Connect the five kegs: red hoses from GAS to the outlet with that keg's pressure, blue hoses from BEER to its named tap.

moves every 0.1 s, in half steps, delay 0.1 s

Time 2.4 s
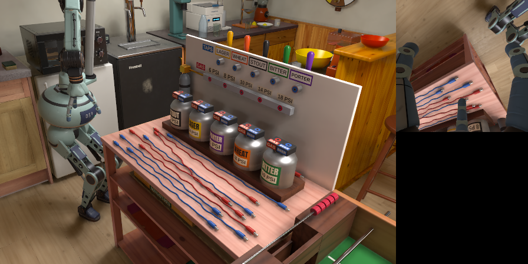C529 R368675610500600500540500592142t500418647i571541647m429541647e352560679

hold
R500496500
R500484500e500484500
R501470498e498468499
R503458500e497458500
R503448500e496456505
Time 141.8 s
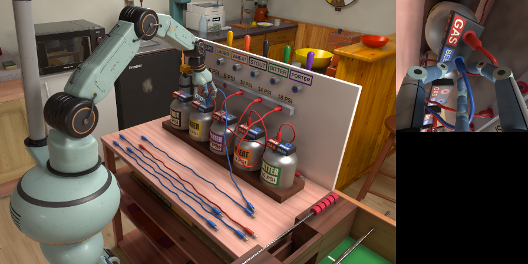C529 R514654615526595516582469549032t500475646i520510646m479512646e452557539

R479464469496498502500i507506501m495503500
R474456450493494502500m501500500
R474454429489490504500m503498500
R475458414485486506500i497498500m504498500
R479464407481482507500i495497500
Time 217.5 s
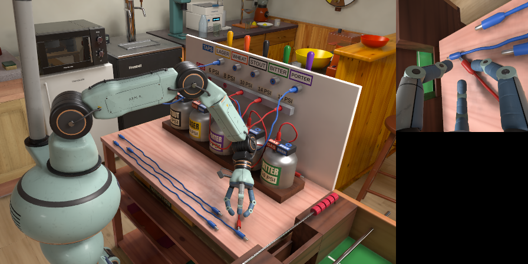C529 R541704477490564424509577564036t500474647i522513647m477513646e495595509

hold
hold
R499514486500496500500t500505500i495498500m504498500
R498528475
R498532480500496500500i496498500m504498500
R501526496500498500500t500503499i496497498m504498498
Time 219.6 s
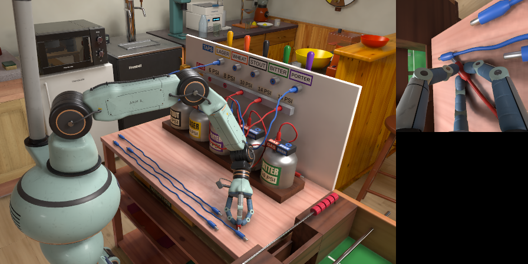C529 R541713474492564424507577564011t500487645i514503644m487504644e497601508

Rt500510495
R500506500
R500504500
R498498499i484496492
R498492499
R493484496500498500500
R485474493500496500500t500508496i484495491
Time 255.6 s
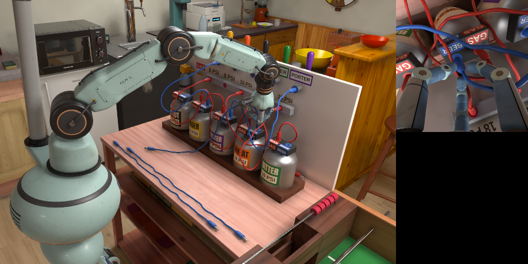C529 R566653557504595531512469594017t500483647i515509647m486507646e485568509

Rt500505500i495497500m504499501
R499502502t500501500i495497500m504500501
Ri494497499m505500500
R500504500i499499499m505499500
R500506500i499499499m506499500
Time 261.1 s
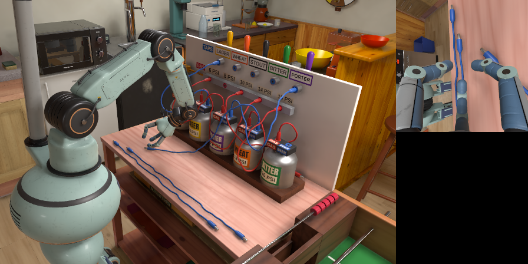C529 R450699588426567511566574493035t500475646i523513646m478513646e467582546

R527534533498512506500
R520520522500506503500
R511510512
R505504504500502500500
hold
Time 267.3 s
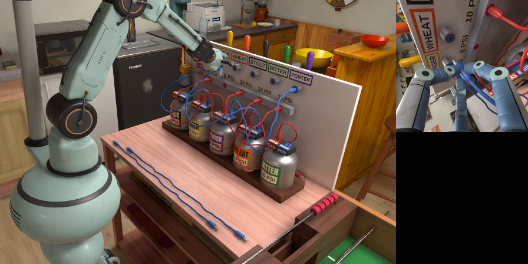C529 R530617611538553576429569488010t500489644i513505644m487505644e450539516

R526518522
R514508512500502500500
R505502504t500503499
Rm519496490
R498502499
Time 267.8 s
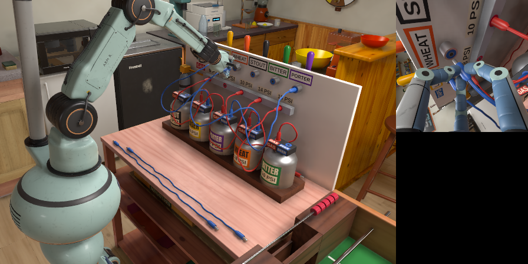C529 R535620615541553574428568491010t500489644i513505644m487505644e453541519

hold
hold
hold
Ri481496489
R503500503
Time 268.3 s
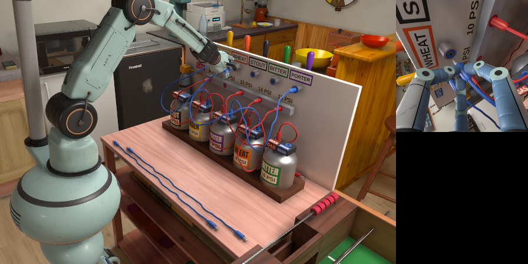C529 R535620615541553574428568491010t500489644i513505644m487505644e453541519

R508502506
R509504508
R511502509
R511500506501500498500m519496489
hold
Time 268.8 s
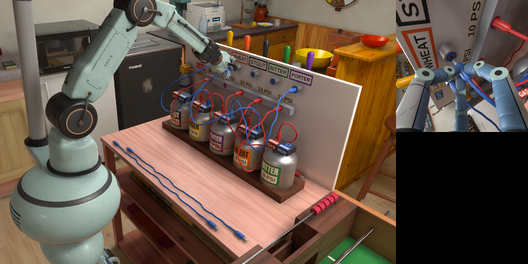C529 R537620617541553574428569491010t500489644i513505644m487505644e454543520

R503500503
R505500507
R511500509
R514500512t500502499i480496489
R515498510
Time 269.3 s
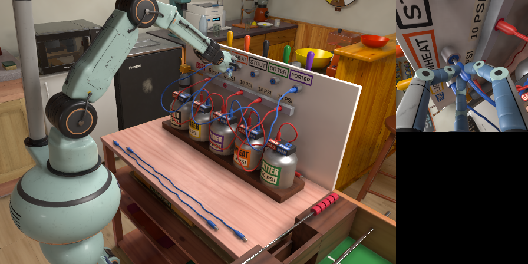C529 R539621618541553574428569491010t500489644i513505644m487505644e456545521

R515498510i481497490m518497490
R512500510
R509502508
Rm519496490
hold
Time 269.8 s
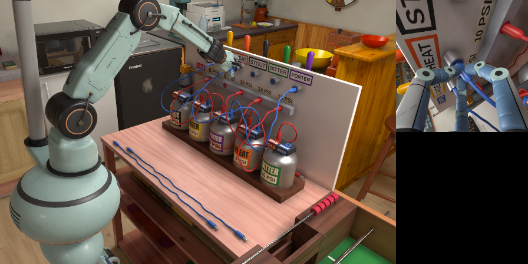C529 R541620620541553574428569491010t500490643i513507644m487507644e457546522

hold
R502500501i490498496m510498496
R498500499t500499500i499500500m501500500
Rt500498500i502501500m498501500
Rt500497500i502501500m498501500
hold
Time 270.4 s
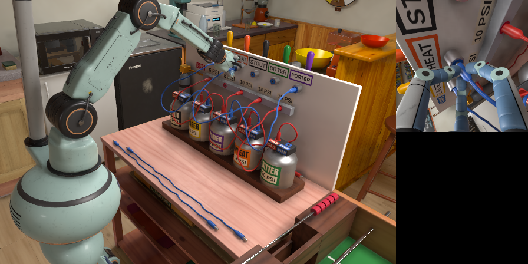C529 R541620620541553574428569491014t500489643i515508645m485508644e457546522

R498500499502500501500
R493502496512504505500t500499500
R490504497523508506500
R488506495529510506500m502499499
R489506494530512507500i500501499
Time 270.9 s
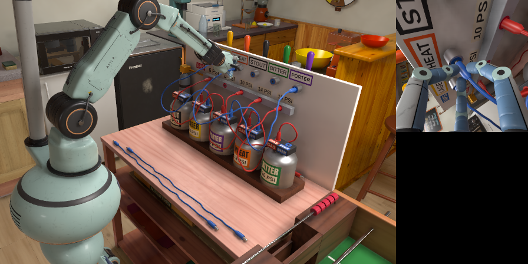C529 R539621619543545578426567502017t500487643i516508645m484508644e456545521

R489506494529512509500i499501499
R489506494529512509500t500499500m501500500
R489506494529512509500t500495502i501501502m498502502
R491504495528510507500t500495502i502501502
R494504498517506504500t500495502i502501502m497502502
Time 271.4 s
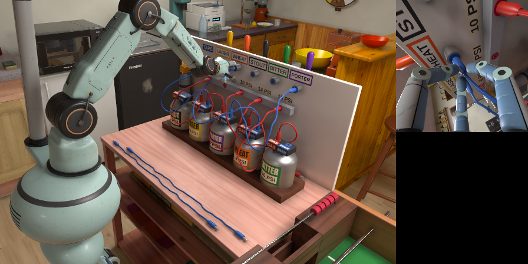C529 R536622617549527583422557527018t500484644i516509645m485508645e457546522

Rt500496501i502501501m498502501
Rt500497501m498502501
Ri501501500
Rt500503501i496498501m503498501
Ri496498500
R498500499t500504500i496498500m504498500
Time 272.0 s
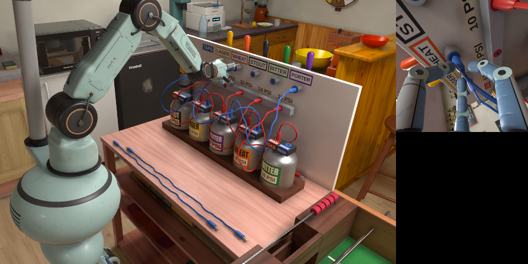C529 R536622617550523583422554532025t500479646i518510647m482510647e457547523

Rt500505500i495497500m505497500
R500500500t500505500i495497500m505497500
R502500501t500505500i495497500m505497500
R502500501t500499500i495497500m505497500
R502500501t500499500i495497500m505497500
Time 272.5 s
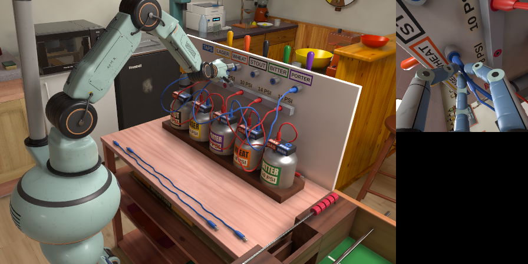C529 R536622617550523583422554532010t500486647i511506647m489506647e457547523

R504498501i494496499m505497499
R509498505i493496499m506497499
R512498507t500501499i496498498m503498498
R515498510t500507497i489494494m510495494
R520498514t500507497m511494494
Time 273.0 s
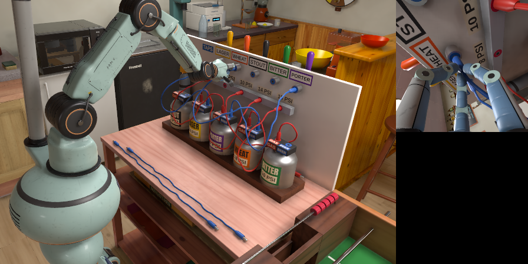C529 R536622617550523583422554531008t500485647i509505649m491505648e458547523

R521500512
R523500514
R521500515
R520498514
hold
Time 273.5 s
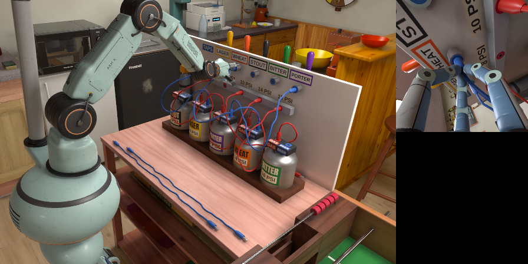C529 R538621618550524584422554531005t500490645i509507648m491506647e459548523

hold
R509498505m510493495
R500496497t500498500i494495496m505496496
R500498497t500491502i503501498m496501499
R503498497t500487502i509505498m490506499
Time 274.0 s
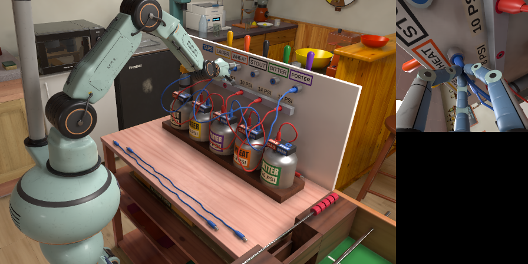C529 R538621618550524583422554531005t500490644i510506648m491505647e458547522

R503498497t500489502i511505499m489506500
R500498497
R496496492i504502500
R496494486i501501501
hold
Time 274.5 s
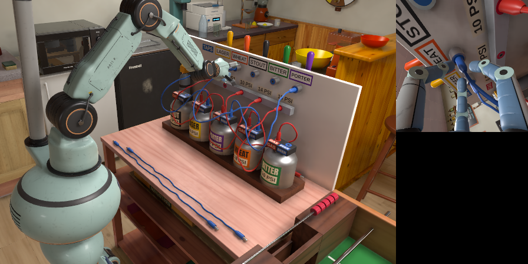C529 R537620616550523583422554531030t500477647i520511646m480512647e457546521

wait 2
R500500500
hold
Rt500499500
R500498497t500497500i502501500m498501500
R499496494
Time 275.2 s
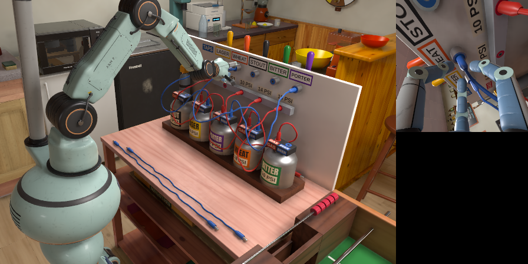C529 R537620615550523583422554532030t500477647i520512647m480512647e457546521

R495494488
R491492480
R484486466500498497500
R472482453498496496500
R455480442498488493500
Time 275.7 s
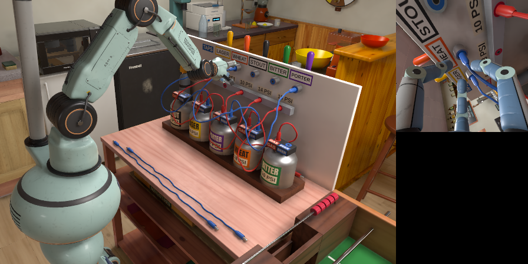C529 R534617609550523584423556531035t500474647i522513647m478513647e455543518

R437480435495480488500
R423482436493474484500
R415486442493470484500
R410492449493468481500
R408496454493468481500
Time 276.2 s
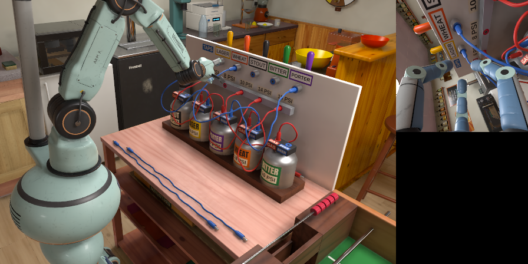C529 R515612592534522591426567512035t500474647i522513647m478513647e446533506

R404500459493468481500
R401506462493468481500
R405518468493468481500
R407530472493468481500
R410542477493468481500
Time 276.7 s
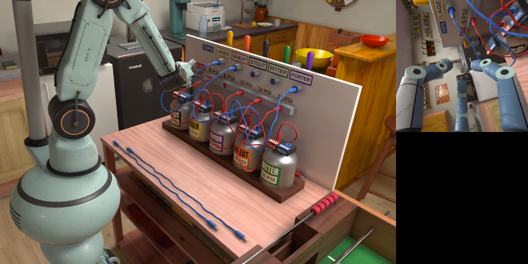C529 R488614582512524596440579488035t500474647i522513647m478513647e438527498

R412552484491468480500
R420562490491468480500
R424572494493466481500
R432578498491468482500
R439582501491470482500
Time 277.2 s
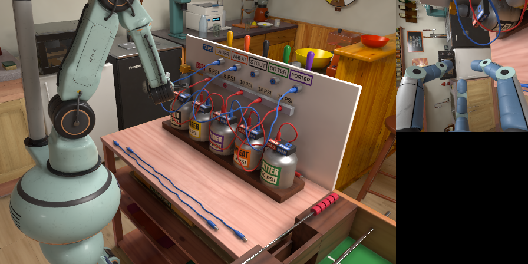C529 R463633578486532594465587465035t500474647i522513647m478513647e445531504

R442586504493468481500
R445588506493468481500
R451588509493470481500
R453590510491470480500
R453590510491470480500
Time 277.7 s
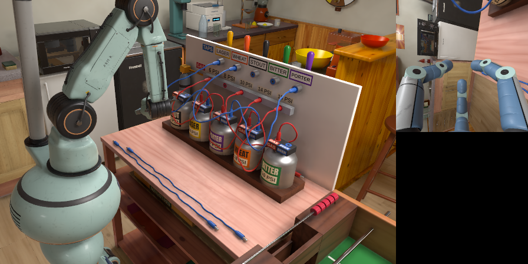C529 R448658580467543584494588453035t500474647i522513647m478513647e458545518

R454592511493470481500
R456594513491470482500
R459594512490472481500
R461594512491472480500
R464594515493470481500
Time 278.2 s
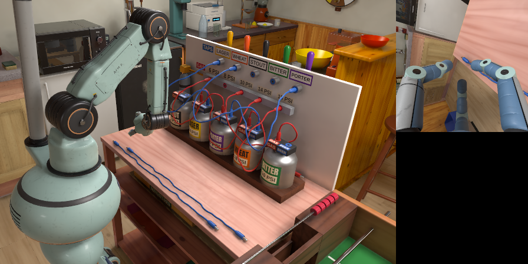C529 R436682582455554571521584449035t500474647i522513647m478513647e462558532

R470586514494472482500
R478574511494478485500
R485558508496486489500
R492540506497492495500
R497522503
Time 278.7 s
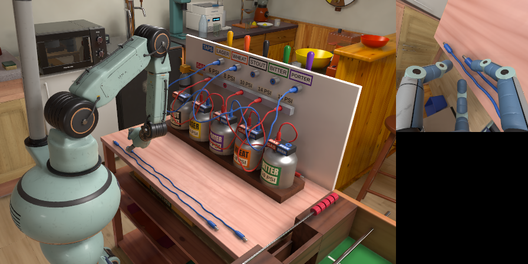C529 R429703585449564558542577452035t500474647i522513647m478513647e462575546

R499508502498500499500
hold
R500500500
Rt500502500i498499500m501499500
R494510508t500505499i494496498m505497498
R482522519t500515494i481489491m518489491
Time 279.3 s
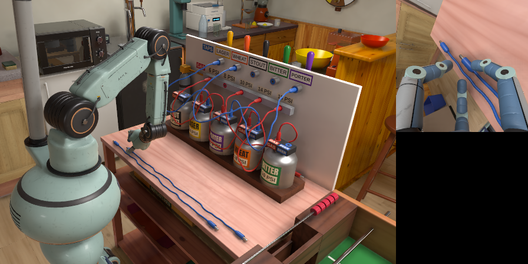C529 R429704585449564557543576452034t500475647i522513647m478513647e462576547

R483528520t500506498i492495497m507496497
R494522511t500513494i484491491m516491492
R505514507t500499501i501501501m499501502
R514506512501500498500t500494503i511507506m492505505
R517506514i513509507m488509507
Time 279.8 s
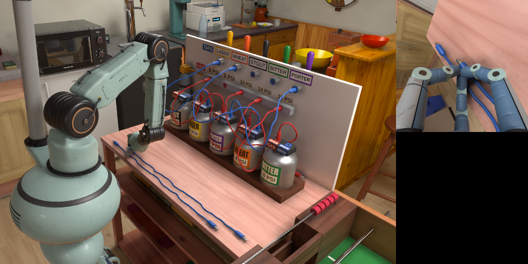C529 R427710589449564557543577452003t500487643i507502640m492502641e461582551

R515510513i513509507m487511508
R511516512t500498501i504503501m487512507
R506520508i500501500m490518508
R503520505i498499499m491523508
Rm492528508
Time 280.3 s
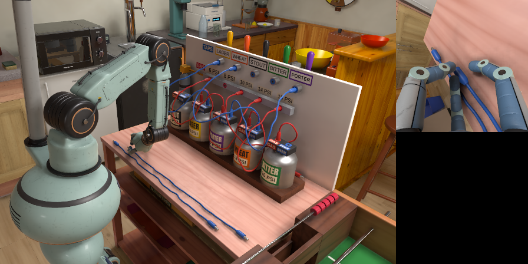C529 R430711591449564557543577452025t500480646i519510647m482494642e462583551

Rm493531508
Ri499503500m493534508
Rm493536508
Rt500499500i500504500m491539508
R499510504t500495500i505506501m487544507
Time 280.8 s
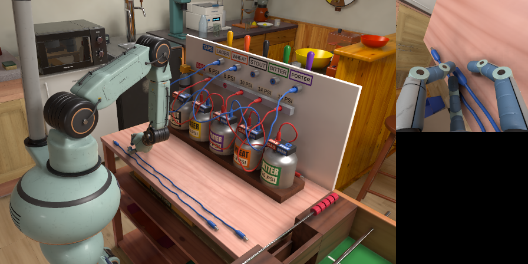C529 R431711591448563558542577452025t500479646i518509646m480493642e462584551

R500506503i506507501m486547507
R504496501i506507501m490545503
R509484492i506506501m494529501
R514476486i502501500m496527500
R514472486i499498500m498520500
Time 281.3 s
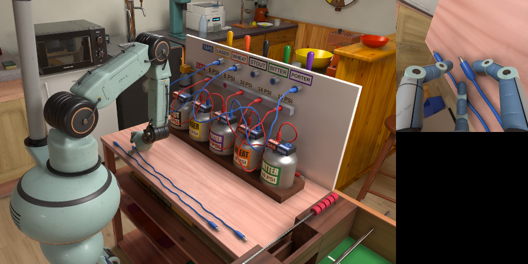C529 R432708591449564557542577452044t500474646i524516647m471522649e462579548

R509478489i498497500m502515499
R504490495m504504499
Rm507484499
Rm507478499
Rt500501500i499499500m501480499
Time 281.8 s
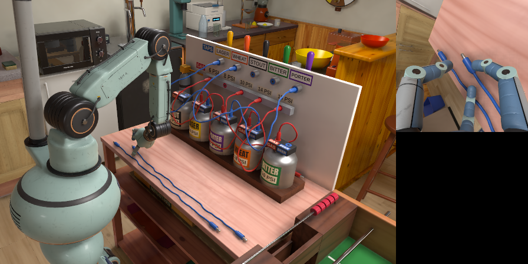C529 R433704589450564557543576452045t500474646i522513647m475530648e463576546

R496502502500506500500t500505500i496497500m503486499
R491504508500516500500i496497500m504491499
R487506513500522500500
R485508511500524500500t500501500i498499499m502498499
R491512508500516500500t500505498i493496497m506496497
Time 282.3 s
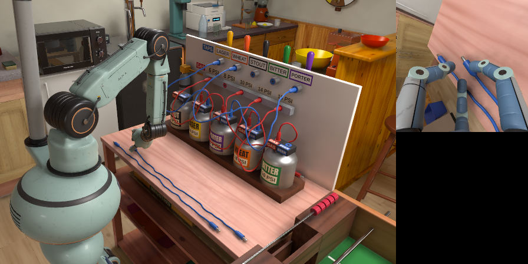C529 R432705591455564562538576448028t500479646i519511647m480512647e461577549

R497514503t500501500i499499500m501500500
R500518500502502501500t500504498i495497498m505497498
R500524500t500498501i503502501m499501501
R500524500t500498501
R500522500
